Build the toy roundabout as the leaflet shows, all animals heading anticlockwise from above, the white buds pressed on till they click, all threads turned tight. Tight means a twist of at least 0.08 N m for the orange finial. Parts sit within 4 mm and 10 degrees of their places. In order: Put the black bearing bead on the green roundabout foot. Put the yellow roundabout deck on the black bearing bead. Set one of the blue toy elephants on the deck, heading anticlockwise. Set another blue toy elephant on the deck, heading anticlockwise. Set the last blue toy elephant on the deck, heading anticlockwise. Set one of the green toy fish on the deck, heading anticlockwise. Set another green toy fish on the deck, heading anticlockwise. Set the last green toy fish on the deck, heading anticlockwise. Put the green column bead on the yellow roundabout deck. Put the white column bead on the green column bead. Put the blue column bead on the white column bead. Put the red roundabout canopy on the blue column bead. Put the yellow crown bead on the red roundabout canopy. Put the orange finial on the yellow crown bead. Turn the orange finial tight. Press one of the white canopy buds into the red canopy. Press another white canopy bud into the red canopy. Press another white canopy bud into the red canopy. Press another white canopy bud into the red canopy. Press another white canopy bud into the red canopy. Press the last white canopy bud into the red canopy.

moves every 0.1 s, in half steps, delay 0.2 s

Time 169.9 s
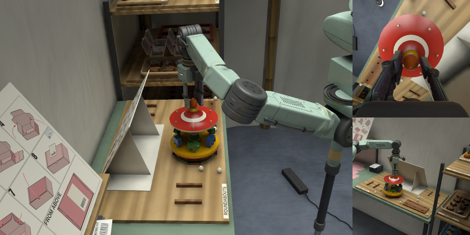C532 R508669551500600499423500436037e540624468

R500502500499388502500e498504499
R500500500500386500500
R500500500500388500500e501500498
R500498500500388500500e501500498
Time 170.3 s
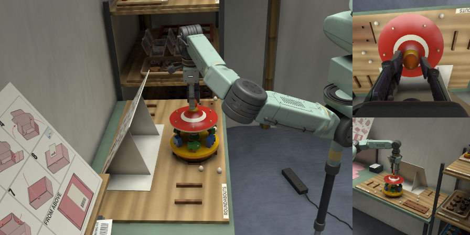C532 R508669551500600499497499400037e540624468

R500500500502388501500e496508498
R500500500499416502500
R500502500500462500500
hold
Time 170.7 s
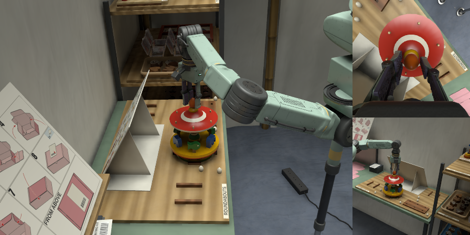C532 R507669551500600500571500430037e540623468

hold
R500500500500502500487
hold
R500500500500500500500
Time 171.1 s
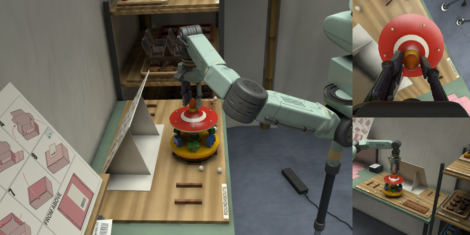C532 R508669551500600500577500436037e540623468

hold
R500500500
R500500500500530500500e493516501
R500500500500576500500
